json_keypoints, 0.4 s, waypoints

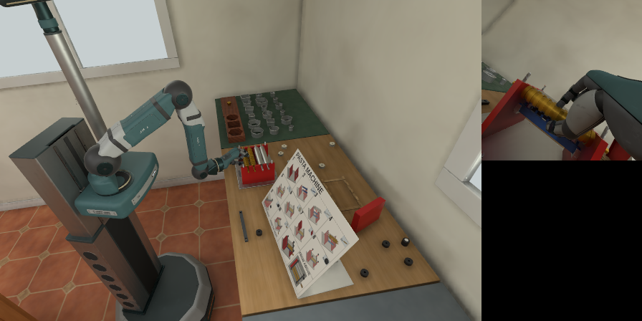R 483 356 100, 56 52 -64, 56 33 76, 18, tips 15 22 124, 16 65 125, 6 45 62. Base. Camera 680 -604 865, -17 76 -62, 98 16 -8
{"arm": {"points": [415.8, 293.3, 177.6, 472.4, 349.5, 85.9, 493.8, 362.2, 114.8], "thumb": [14.8, 21.8, 124.3], "index": [15.6, 64.6, 125.2], "middle": [6.4, 45.1, 62.2]}, "base": [0.0, 0.0, 0.000]}

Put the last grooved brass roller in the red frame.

{"arm": {"points": [412.8, 291.9, 181.1, 469.1, 348.0, 89.1, 490.5, 360.7, 117.9], "thumb": [14.8, 23.1, 124.3], "index": [14.6, 67.7, 125.2], "middle": [6.3, 44.7, 63.0]}}
